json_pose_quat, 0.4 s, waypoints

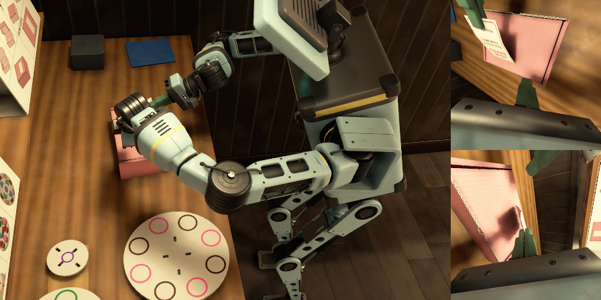R 555 -68 1056, 87 10 -49, 48 11 87, 0. L 623 58 1052, 16 -40 -90, -14 89 -42, 0. Base. Camera 479 1030 2092, -10 -66 -74, -100 6 7
{"right": {"position": [0.555, -0.068, 1.056], "rotation": [0.347, 0.556, 0.660, 0.368], "gripper": 0.000}, "left": {"position": [0.623, 0.058, 1.052], "rotation": [0.066, -0.087, 0.971, -0.213], "gripper": 0.000}, "base": [0.000, 0.000, 0.000]}

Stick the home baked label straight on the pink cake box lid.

{"right": {"position": [0.552, -0.068, 1.029]}, "left": {"position": [0.623, 0.059, 1.052]}}
